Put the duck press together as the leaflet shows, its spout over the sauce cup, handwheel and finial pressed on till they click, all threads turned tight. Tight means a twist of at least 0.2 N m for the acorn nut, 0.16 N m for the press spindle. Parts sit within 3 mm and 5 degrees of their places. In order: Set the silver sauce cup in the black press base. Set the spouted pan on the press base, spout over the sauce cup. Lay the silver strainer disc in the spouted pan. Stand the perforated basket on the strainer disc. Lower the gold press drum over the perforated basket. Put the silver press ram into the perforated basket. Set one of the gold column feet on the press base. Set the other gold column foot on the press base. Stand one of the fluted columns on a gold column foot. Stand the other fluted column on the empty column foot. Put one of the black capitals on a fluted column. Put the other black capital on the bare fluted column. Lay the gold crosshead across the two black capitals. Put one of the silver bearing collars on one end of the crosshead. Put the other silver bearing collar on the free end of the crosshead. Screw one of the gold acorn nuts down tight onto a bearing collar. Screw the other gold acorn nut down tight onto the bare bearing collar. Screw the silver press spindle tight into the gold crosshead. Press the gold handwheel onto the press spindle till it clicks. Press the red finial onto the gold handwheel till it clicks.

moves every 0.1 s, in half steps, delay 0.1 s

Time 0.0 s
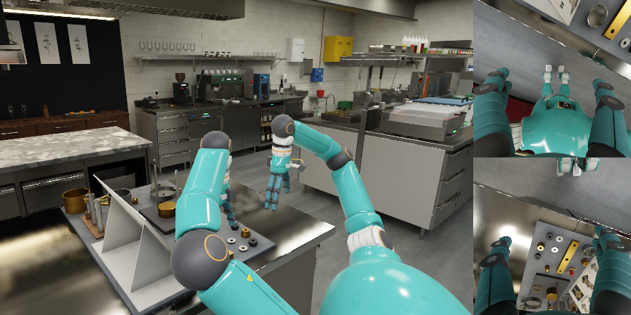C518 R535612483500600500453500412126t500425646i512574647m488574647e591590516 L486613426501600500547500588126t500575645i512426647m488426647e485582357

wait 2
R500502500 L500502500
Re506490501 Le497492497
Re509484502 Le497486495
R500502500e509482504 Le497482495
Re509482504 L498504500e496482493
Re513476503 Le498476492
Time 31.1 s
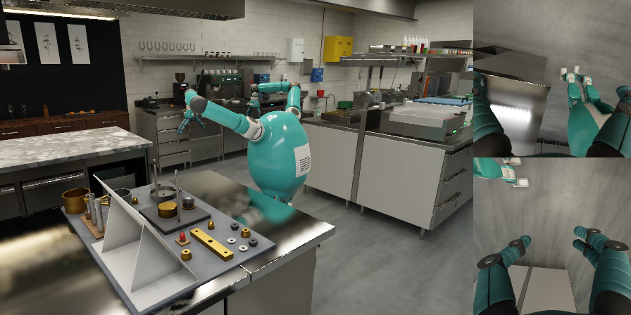C518 R532615860499600500422499563067t500457645i512542646m488541647e606555847 L427616737500600500564500577126t500601626i512398629m488398629e448562665

B505499501
B504499504
B509498511
B516497520
B524495528
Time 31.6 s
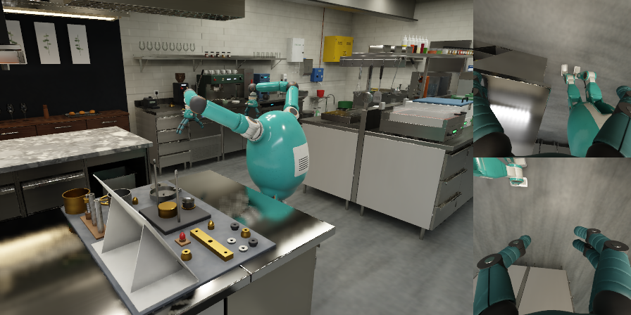C518 R526615861499600501420499561067t500457645i512542646m488541647e600555853 L425616736500600501562500579126t500601626i512398629m488398629e447562665

B531494536
B538494544
B544493551
B549492558
B553492564
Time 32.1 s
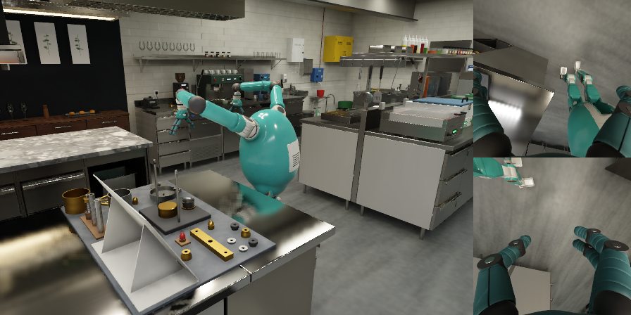C518 R489615870499600501411499546067t500457645i512542646m488541647e564555874 L411616729500600500547500588126t500601626i512398629m488398629e446562663

B558492569
B562492572
B565491576
B567491580
B569491582
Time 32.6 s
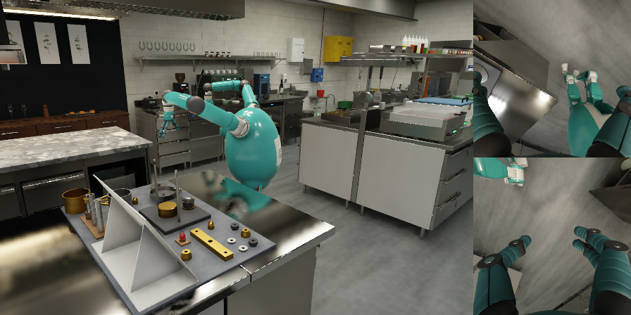C518 R429615870499600500402499519067t500457645i512542646m488541647e499555894 L393616712500600500521500598126t500601626i512398629m488398629e445562659

B569491582
B569491582
B569491581
B567491579
B565492577
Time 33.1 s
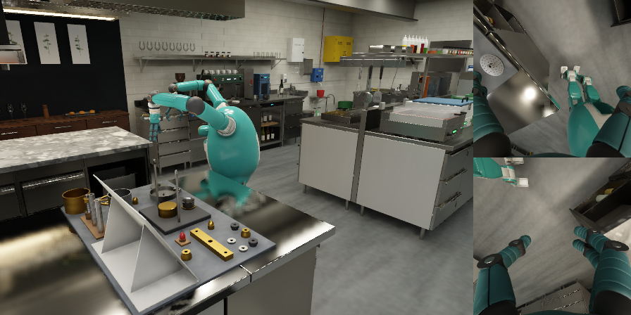C518 R366615851499600500401499489067t500457645i512542646m488541647e426555895 L379616689500600500490500599126t500601626i512398629m488398629e446562654

B562492573
B558492569
B553492564
B548492558
B543493551
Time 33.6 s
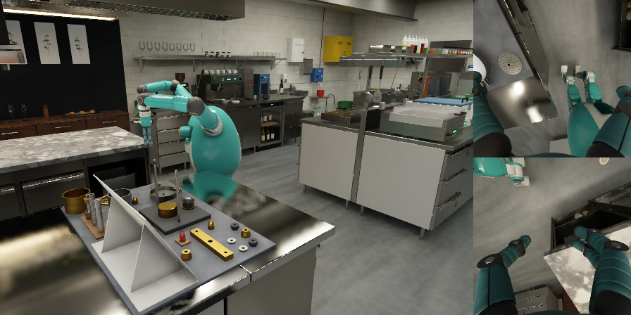C518 R317615817499600500407499462067t500457645i512542646m488541647e367555878 L374616666500600500463500593126t500601626i512398629m488398629e447562650

B537494543
B530495536
B523496528
B517497520
B510498511
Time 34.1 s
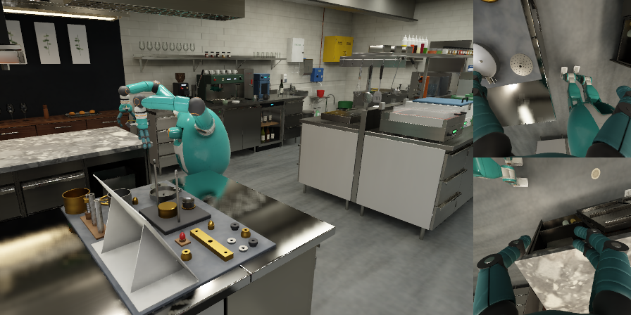C518 R300615800499600500412499452067t500457645i512542646m488541647e340555864 L374616656500600500453500588126t500601626i512398629m488398629e448562648

hold
hold
hold
hold
hold
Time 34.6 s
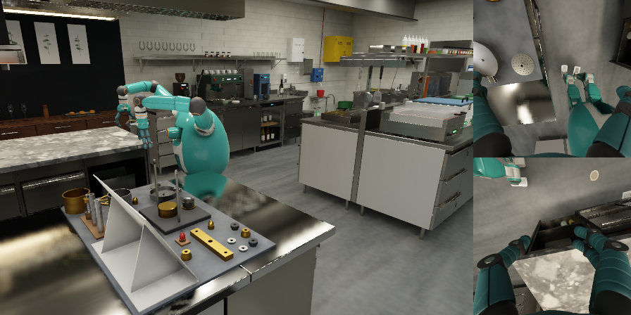C518 R300615800499600500412499452067t500457645i512542646m488541647e339555864 L374616656500600500453500588126t500601626i512398629m488398629e448562648

hold
B505501507
B515502521
B528503538
B539505552
